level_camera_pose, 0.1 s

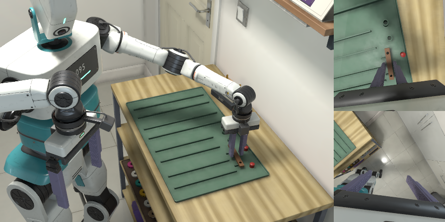R -197 744 693, 0 100 0, -41 0 -91, 128. L 265 1118 1192, 0 100 0, 97 0 25, 28. Base. Camera 1149, 0 61 79, 100 0 0
R451686423500600500459500409128 L566780548500600500597500525028 B500500500

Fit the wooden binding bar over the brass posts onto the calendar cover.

L567781548500600500597500525028
